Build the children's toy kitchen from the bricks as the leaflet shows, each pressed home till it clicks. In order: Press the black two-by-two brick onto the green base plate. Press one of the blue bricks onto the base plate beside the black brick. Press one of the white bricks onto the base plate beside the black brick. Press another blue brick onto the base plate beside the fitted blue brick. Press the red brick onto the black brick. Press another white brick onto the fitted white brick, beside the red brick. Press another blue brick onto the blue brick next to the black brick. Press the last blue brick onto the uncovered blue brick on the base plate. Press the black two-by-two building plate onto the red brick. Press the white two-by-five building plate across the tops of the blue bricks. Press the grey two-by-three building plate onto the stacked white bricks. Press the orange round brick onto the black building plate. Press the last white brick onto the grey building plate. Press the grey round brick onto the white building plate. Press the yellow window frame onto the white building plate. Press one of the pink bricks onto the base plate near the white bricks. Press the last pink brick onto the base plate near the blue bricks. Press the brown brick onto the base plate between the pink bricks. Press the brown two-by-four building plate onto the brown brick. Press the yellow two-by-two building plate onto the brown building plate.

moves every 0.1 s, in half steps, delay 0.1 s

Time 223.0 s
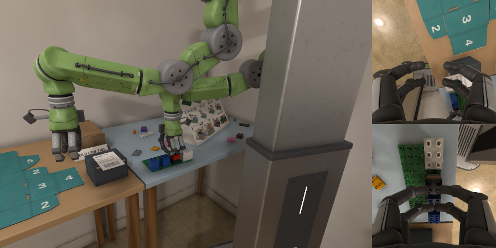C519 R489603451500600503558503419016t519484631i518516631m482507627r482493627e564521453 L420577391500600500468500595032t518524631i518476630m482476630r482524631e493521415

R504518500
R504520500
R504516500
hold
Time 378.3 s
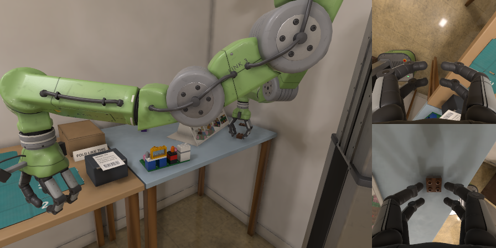C519 R576610525500600500587500450041t519472647i518529646m482529647r482471646e587533450 L429585351501600500409501541023t519519630i518480630m482481631r482519631e506520347

R502502499m500495500
Rt500505500i500496500m500495500r500505500
Rt500505500i500496500m500495500r500505500
R502500499t499505500i500496500m500495500r500505500
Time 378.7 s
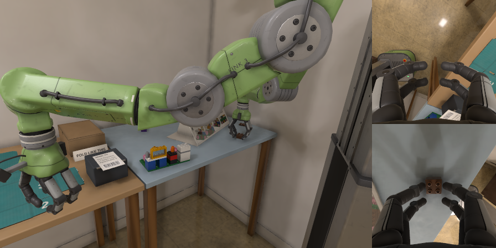C519 R576610525500600500587500450031t519478647i518524646m482523647r482476646e587533450 L429585351501600500409501541023t519519630i518480630m482481631r482519631e506520347

Rt499500500i500501500m500495500r500505500
Rm500495500r500505500
Rm500495500r500505500
Rm500495500r500505500
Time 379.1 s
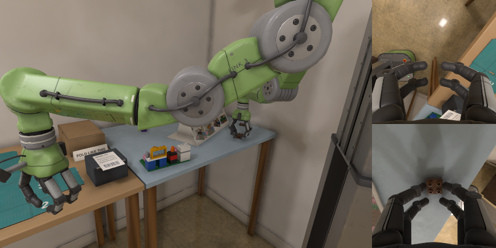C519 R576610525500600500587500450031t518478647i518525646m482517647r482482646e588533450 L429585351501600500409501541023t519519630i518480630m482481631r482519631e506520347

Rm500495500r500505500
Rm500495500r500505500
Rm500495500r500505500
Rm500495500r500505500
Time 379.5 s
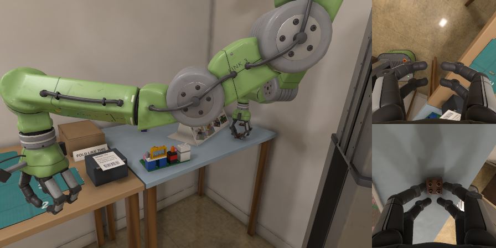C519 R576610525500600500587500450031t518478647i518525646m482512647r482488647e588533450 L429585351501600500409501541023t519519630i518480630m482481631r482519631e506520347

Rm500495500r500505500
Rm500495500r500505500
Rt500502499i500499500m500498499r500501499
Rt500513496i500483495m500484492r500516492
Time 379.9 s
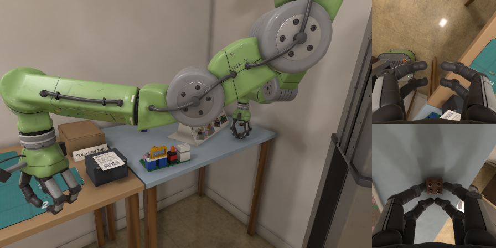C519 R576610525500600500587500450031t518478647i518525646m482507647r482493647e588533450 L429585351501600500409501541023t519519630i518480630m482481631r482519631e506520347

R502498499t500523490i500468486m500471481r500529481
R502494499t500529486i500459479m500463473r500537473
R502488499
R502478499r500535475
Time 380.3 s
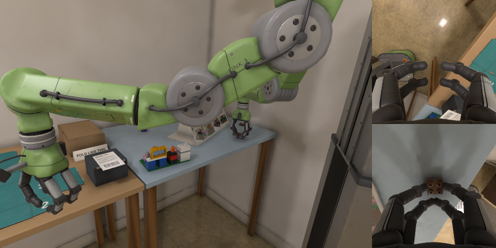C519 R576610525500600500587500450025t518482646i518523646m482504645r482495645e588533450 L429585351501600500409501541023t519519630i518480630m482481631r482519631e506520347

R502470499
R502466499
R502470499
R501476502
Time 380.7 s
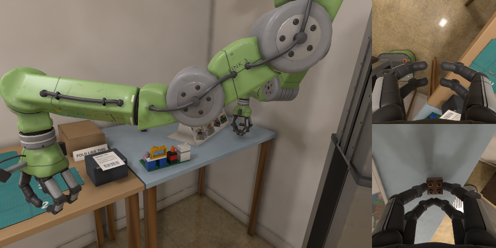C519 R576603525500600500587500450025t518482646i518523646m482504645r482495645e588532449 L429585351501600500409501541023t519519630i518480630m482481631r482519631e506520347

R502486499
R500492500
hold
hold
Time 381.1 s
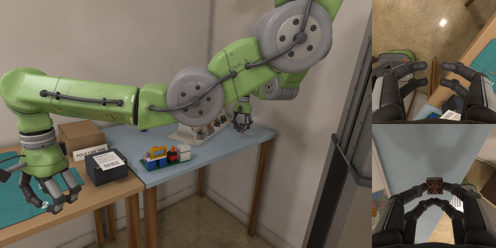C519 R576601525500600500586500450025t518482646i518523646m482504645r482495645e588532449 L429585351501600500409501541023t519519630i518480630m482481631r482519631e506520347

hold
R496498493500498500500
R487498485500496500500
R471494475500490500500
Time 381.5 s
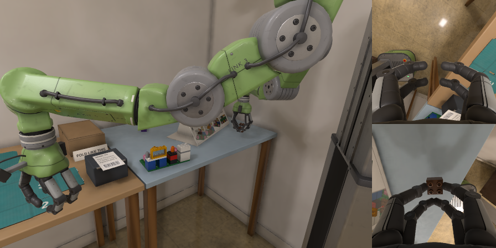C519 R575601524500600500587500451025t518482646i518523646m482504645r482495645e588532448 L429585351501600500409501541023t519519630i518480630m482481631r482519631e506520347

R456492467500484500500
R434488459500478500500
R417486458501476502500
R407486459500472503500
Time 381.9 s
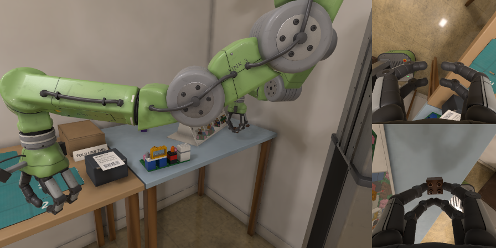C519 R563599517501600500593499463025t518482646i518523646m482504645r482495645e587532443 L429585351501600500409501541023t519519630i518480630m482481631r482519631e506520347

R403486457498472501500
R403486454498472501500
R406484449498470501500
R411484437498470501500
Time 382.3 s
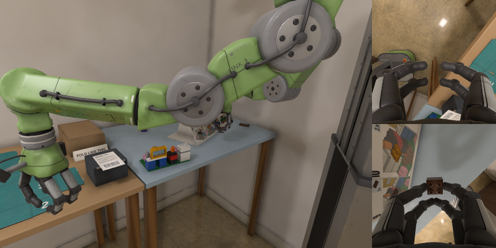C519 R545596508501600501598499480025t518482646i518523646m482504645r482495645e586531443 L429585351501600500409501541023t519519630i518480630m482481631r482519631e506520347

R418484428500470503500
R421486426498472501500
R419484430498472501500
R413484435498470501500
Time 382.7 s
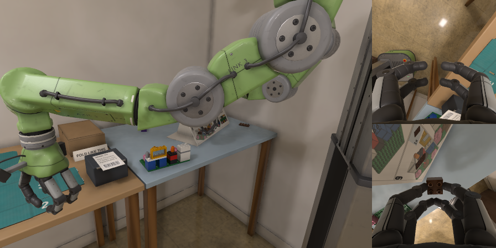C519 R524593492501600501600499505025t518482646i518523646m482504645r482495645e583530442 L429585350501600500409501541023t519519630i518480630m482481631r482519631e506520347

R408484442497470503500
R405484447497470503500
R406484449498472501500
R408484442498472501500
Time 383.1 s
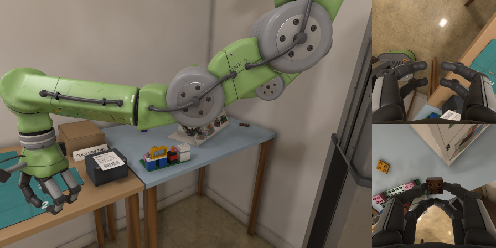C519 R504590479501600500596499527025t518482646i518523646m482504645r482495645e571529445 L429585351501600500409501541023t519519630i518480630m482481631r482519631e506520347

R413486435498470501500
R417492434500470503500
R423504437500474503500
R448538458498482501500
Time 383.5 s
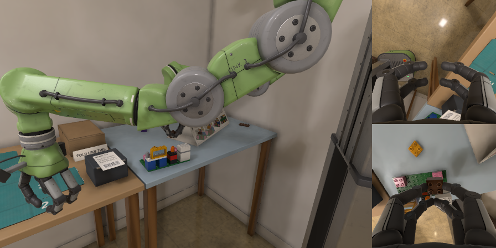C519 R485588465501600501588499547025t518482646i518523646m482504645r482495645e558525445 L429585350501600500409501541023t519519630i518480630m482481631r482519631e506520347

R476568481498490501500 L503498500
R495574497
R501562502
R504544502
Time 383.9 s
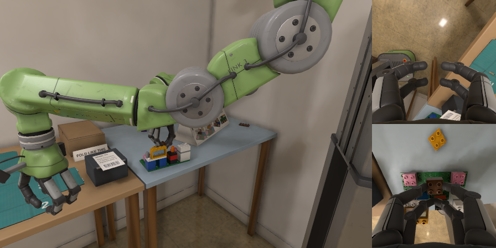C519 R480600461502600500585499553025t518482646i518523646m482504645r482495645e554526445 L429585350501600500409501541023t519519630i518480630m482481631r482519631e506520347

R504526502
R504512502
R503504500
hold
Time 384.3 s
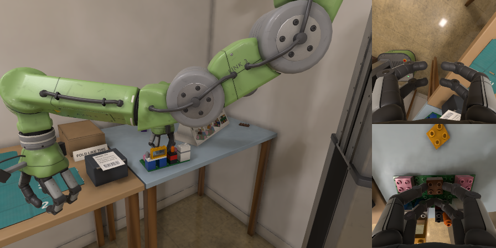C519 R480607461501600500585499553025t518482646i518523646m482504645r482495645e553527445 L429585350501600500409501541023t519519630i518480630m482481631r482519631e506520347

R501500502
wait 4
R503498500
R504498502
hold
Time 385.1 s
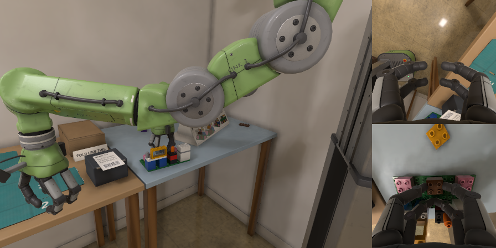C519 R480607461501600500585500553025t518482646i518523646m482504645r482495645e553527445 L429585350501600500409501541023t519519630i518480630m482481631r482519631e506520347

hold
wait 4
R500500500500502500500
R499504498500504500500
R499506498
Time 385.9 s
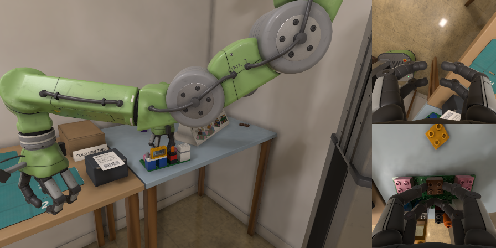C519 R480607461501600500586499552025t518482646i518523646m482504645r482495645e553527445 L429585350501600500409501541023t519519630i518480630m482481631r482519631e506520347

R500504500
R503502500
R503502500
hold
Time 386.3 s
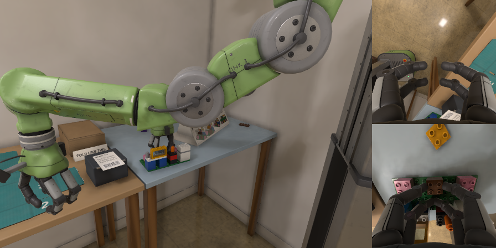C519 R479608461501600500586499551025t518482646i518523646m482504645r482495645e552527445 L429585350501600500409501541023t519519630i518480630m482481631r482519631e506520347

R502500499
R503500497
R504500499
hold
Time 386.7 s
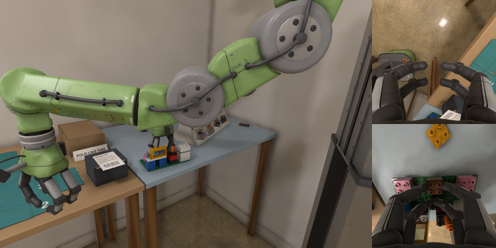C519 R479608461501600500586499551025t518482646i518523646m482504645r482495645e552527445 L429585350501600500409501541023t519519630i518480630m482481631r482519631e506520347

R504502502
R504506502
R503512500
R503518500
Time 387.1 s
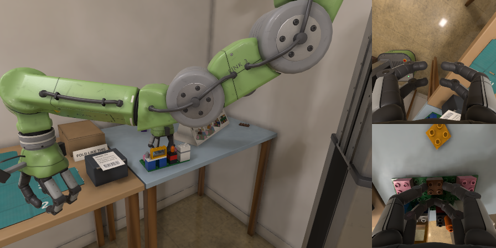C519 R479609461500600500586500551025t518482646i518523646m482504645r482495645e552527445 L429585350501600500409501541023t519519630i518480630m482481631r482519631e506520347

R503518500
R504516502
Rt501526487i499461480
hold
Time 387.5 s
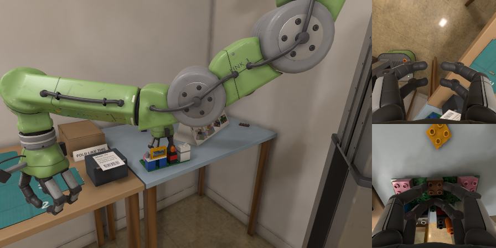C519 R479610461500600501586500551025t518483645i518523645m482504645r482495645e552527445 L430585350501600500409501541023t519519630i518480630m482481631r482519631e506520347

hold
R504506502t500514495i500478493m500480489r500520489
R503500500t500499500i500499500m500499500r500501500
R503498500i500500501m500501500r500499500
R503496500t500498500i500501500m500501500r500499500
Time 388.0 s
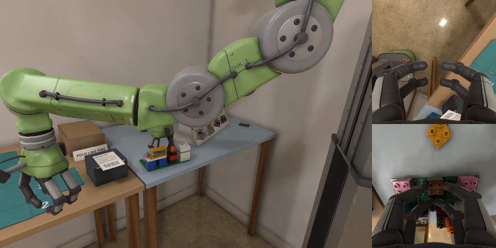C519 R479609461500600501586499551028t518481645i518525646m482506646r482494646e552527445 L429585350501600500409501541023t519519630i518480630m482481631r482519631e506520347

Rt500498500i500501500m500501499r500499499
Rt500498500i500501500m500502500r500498500
Rt500491500i500507500m500512500r500488500
Rt500492501m500518501r500483501
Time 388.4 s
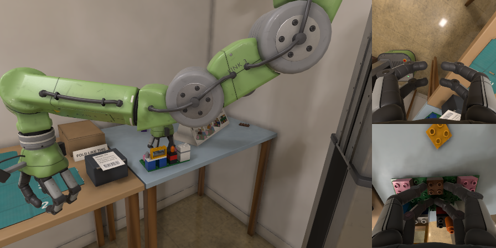C519 R479609461501600500586499551031t518479645i518526646m482507646r482492645e552527445 L429585350501600500409501541023t519519630i518480630m482481631r482519631e506520347

Rt500495501r500484501
Rt500501501i500501501
Ri500498500m500505500
Ri500496500m500502500
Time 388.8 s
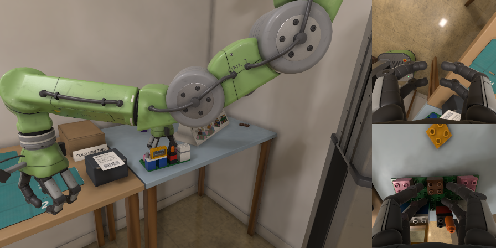C519 R479609461501600500586499551044t518472646i518532646m482524647r482476647e552527445 L429585350501600500409501541023t519519630i518480630m482481631r482519631e506520347

R503496500i500495500
R503490500i500496500
R503482500
R503466500
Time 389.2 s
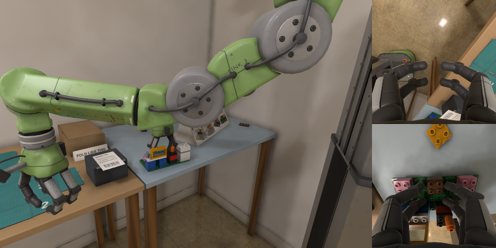C519 R479608461501600500586499551038t518474647i518527646m482526647r482474647e553527445 L429585350501600500409501541023t519519630i518480630m482481631r482519631e506520347

R501446502
R501426502
R510416505
R532428525
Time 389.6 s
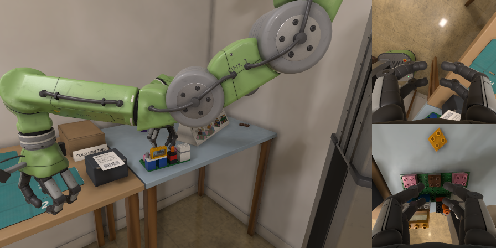C519 R479595461500600500586500551037t518474647i518527646m482526647r482474647e555525444 L429585350501600500409501541023t519519630i518480630m482481631r482519631e506520347

R558452546
R575476560
R583490566
R586496566
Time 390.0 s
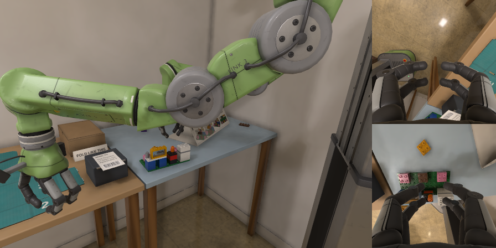C519 R489586469500600500586500551037t518474647i518527646m482526647r482474647e563526445 L429585350501600500409501541023t519519630i518480630m482481631r482519631e506520347

R584498567
R583498566
R583498566
R584498565
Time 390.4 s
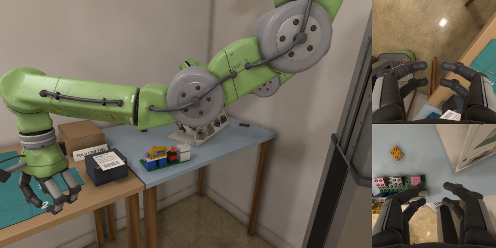C519 R509585485500600500586500551037t518474647i518527646m482526647r482474647e576527446 L429585351501600500409501541023t519519630i518480630m482481631r482519631e506520347

R584498565
R578498560
R568496555
R558498546
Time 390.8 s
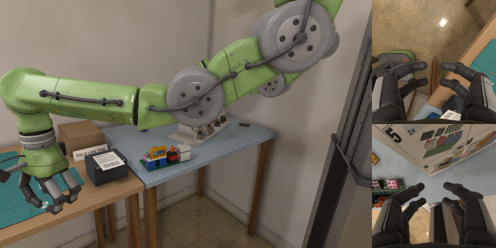C519 R524585497500600500586500551037t518474647i518527646m482526647r482474647e581527445 L429585350501600500409501541023t519519630i518480630m482481631r482519631e506520347

R547498536
R534498524
R521498516
R512500508
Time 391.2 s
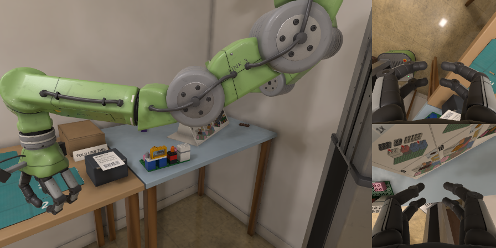C519 R534584506500600500586500551037t518474647i518527646m482526647r482474647e582527446 L429585351501600500409501541023t519519630i518480630m482481631r482519631e506520347

hold
hold
hold
hold
hold
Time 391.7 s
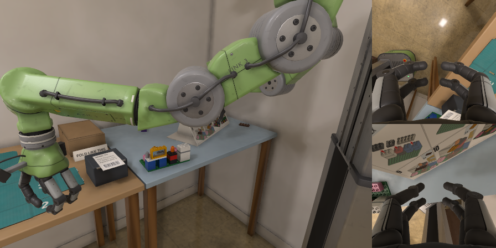C519 R535584507501600500586499551037t518474647i518527646m482526647r482474647e582527446 L429585351501600500409501541023t519519630i518480630m482481631r482519631e506520347

R502500499
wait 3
B502498496
B507494484
B513487467
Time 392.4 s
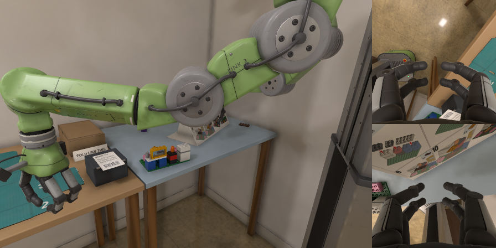C519 R537584508501600500587499550037t518474647i518527646m482526647r482474647e583527448 L428585354501600500410501543023t519519630i518480630m482481631r482519631e504520350

B519480451
B524474440
B526472435
B526473435
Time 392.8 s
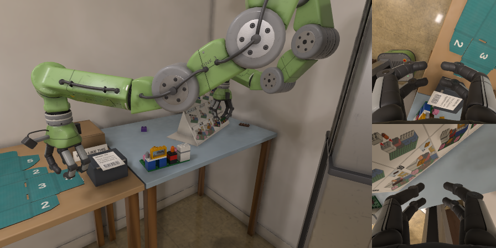C519 R554585529501600500594499534037t518474647i518527646m482526647r482474647e589527461 L421585396501600500418501558023t519519630i518480630m482481631r482519631e495520379

B523475441
B519480451
B513486466
B506494483
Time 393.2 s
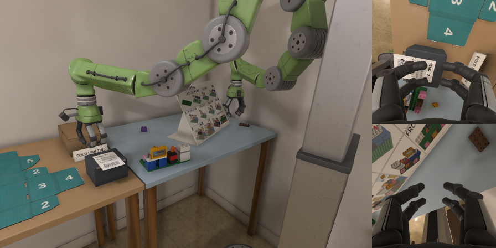C519 R573585545500600499598500520037t518474647i518527646m482526647r482474647e597527471 L421585433501600499428501569023t519519630i518480630m482481631r482519631e492520404

hold
hold
hold
hold
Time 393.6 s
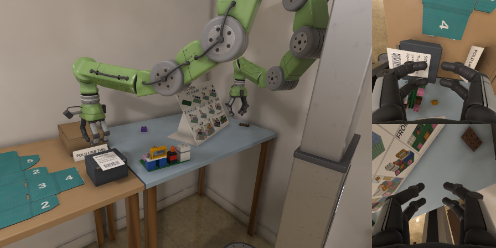C519 R573584544501600500598499519037t518474647i518527646m482526647r482474647e597527472 L421585433501600500428501570023t519519630i518480630m482481631r482519631e492520405

hold
hold
hold
hold
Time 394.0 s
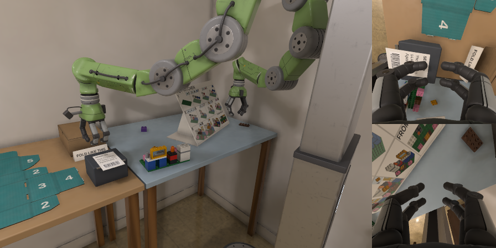C519 R573585545501600500598499519037t518474647i518527646m482526647r482474647e597527472 L420585434501600499428501570023t519519630i518480630m482481631r482519631e491520405

hold
hold
hold
hold
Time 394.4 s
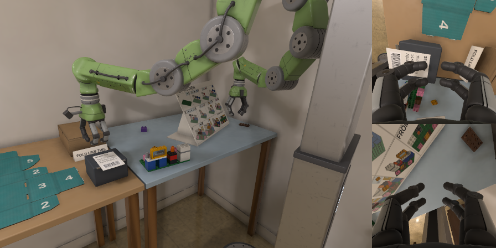C519 R573584545501600500598499519037t518474647i518527646m482526647r482474647e597527472 L420585434501600499428501570023t519519630i518480630m482481631r482519631e492520405

hold
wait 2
R503498499
hold
hold
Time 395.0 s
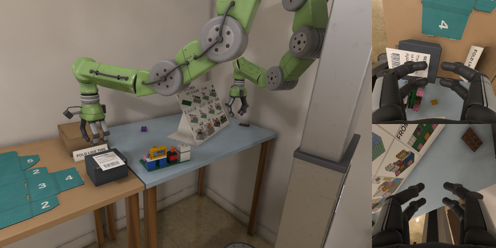C519 R573584545501600500598499519037t518474647i518527646m482526647r482474647e597527472 L421585434501600499428501570023t519519630i518480630m482481631r482519631e492520405

hold
Rt500497501i500502501m500503501r500497501
Rt500486503i500513503m500514503r500486503
Rt500473504i500530504m500531504r500469504
Rt500461500i500540500m500541500r500462500
Rt500466497i500535497m500535497r500465497
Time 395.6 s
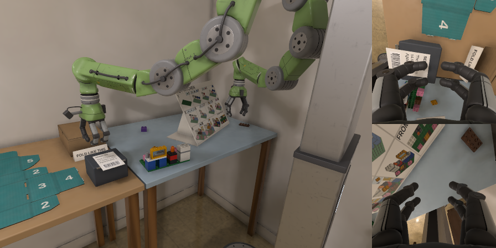C519 R573584545501600500598499519090t518447651i518553651m482553651r482447651e597527472 L421585434501600499428501570023t519519630i518480630m482481631r482519631e492520405

hold
Rt501491497r500490497
hold
Rm500501499
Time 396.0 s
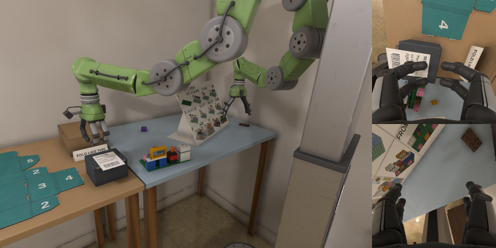C519 R573584545501600500598499519126t518427647i518573647m482573647r482427647e597527472 L421585434501600499428501570023t519519630i518480630m482481631r482519631e492520405

hold
R503500499t500511501i500495500m500495500r500505500
Rt500514501i500489500m500489500r500511500
R505502503t500512500i500489500m500489500r500512500
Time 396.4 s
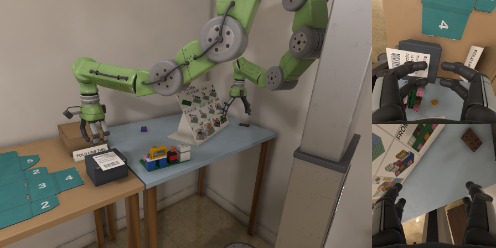C519 R573584545501600500598499519117t519435647i518568647m482568647r482432647e597527472 L421585434501600499428501570023t519519630i518480630m482481631r482519631e492520405

R508504507t500507499i500490499m500490499r500511499
R511506509t500505499i500490499m500490499r500511499
R514506512500498500500t500504500i500490500m500489500r500512500
R516508516t500505500i500489500m500488500r500513500
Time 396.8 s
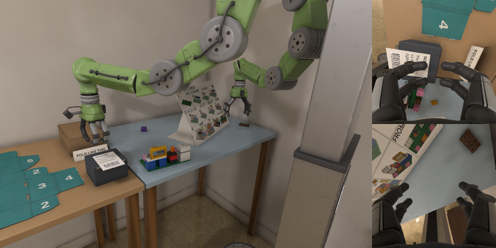C519 R575586547501600500598499519098t519443646i518557647m482557647r482445646e597527473 L421585434501600499428501570023t519519630i518480630m482481631r482519631e492520405

R519510520500498500500t500506500i500488499m500488498r500513496
R521514523t500508500i500489495m500488494r500512491
R524516527502498501500t500508500i500488490m500488488r500513485
R527516529502498501500t500508498i500487485m500487486r500512488
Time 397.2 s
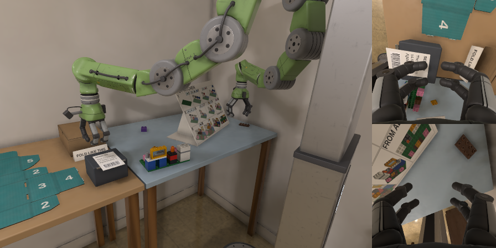C519 R579589553500600500598500521072t519452647i518540642m482539641r482463638e597527478 L421585434501600499428501570023t519519630i518480630m482481631r482519631e492520405

R529518530500496500500t500508495i500488489m500489490r500511493
R530518533t500509491i500489493m500489495r500505498
R530520533502498501500t500510488i500497498m500497498r500504499
R530518533502496501500t500512489i500496499m500496499r500504499
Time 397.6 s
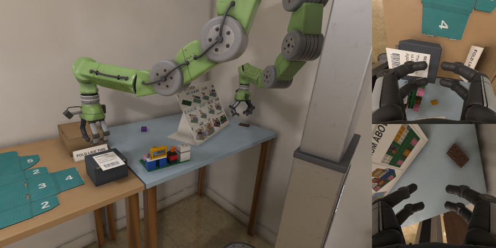C519 R585593559500600499597500523050t519462640i518528631m482527631r482473631e597527482 L421585434501600499428501570023t519519630i518480630m482481631r482519631e492520405

R531518531t500510493i500497500
R529518530t500508497r500502500
R527518529503498499500t500497502i500496499m500496499r500504499
R525516528503496499500t500505497i500488495m500488495r500511495
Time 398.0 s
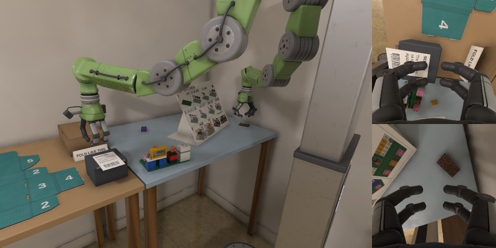C519 R591598567500600500597500525035t519473631i518524631m482524630r482476630e598526491 L421585434501600499428501570023t519519630i518480630m482481631r482519631e492520405

R523514524t500501499i500498500m500498500r500502500
R519512523500498500500t500508496i500494498m500494498r500505498
R518510517t500501501i500506503m500506503r500494503
R516510516502498501500
